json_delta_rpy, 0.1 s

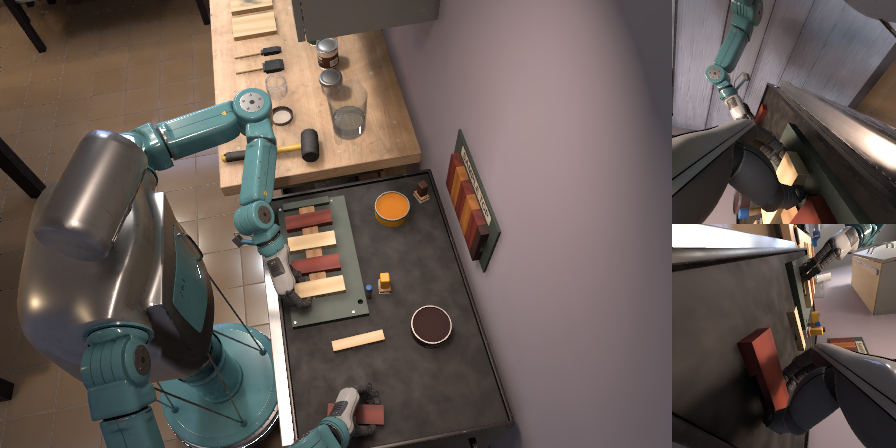R 495 -349 977, 59 -11 -80, 20 98 1, 37, tips 15 20 124, 21 73 125, 4 72 126. L 387 -45 995, 43 -1 -90, 0 100 -1, 39, tips 15 -21 124, 20 -74 125, 4 -74 125. Base. Camera 465 -576 2126, 2 52 -85, 98 -16 -7

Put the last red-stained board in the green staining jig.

{"right": {"position": {"x": -0.2, "y": 0.8, "z": 2.7}, "grip": 0.22, "thumb": {"thumb_x": 1.5, "thumb_y": 10.8, "thumb_z": -2.7}, "index": {"index_x": -0.2, "index_y": -5.0, "index_z": -1.3}, "middle": {"middle_x": 0.0, "middle_y": -2.7, "middle_z": -1.2}}, "left": {"position": {"x": 5.0, "y": -0.2, "z": 2.6}, "rotation": {"roll": 0.9, "pitch": -0.8, "yaw": 0.0}, "grip": 0.51, "thumb": {"thumb_x": 0.0, "thumb_y": 4.2, "thumb_z": 0.0}, "index": {"index_x": 0.0, "index_y": -3.7, "index_z": 0.0}, "middle": {"middle_x": 0.0, "middle_y": -3.7, "middle_z": 0.0}}}
